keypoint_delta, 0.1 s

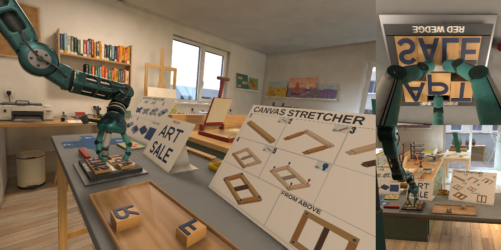R -268 222 658, -14 99 -10, -15 8 98, 50, tips 0 -16 153, 14 8 153, -59 34 152. Base. Camera 271, 1 14 99, 100 -7 0

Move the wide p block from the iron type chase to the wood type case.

R501501501502501508504499496t500500500i499500500m509495500 B500500500
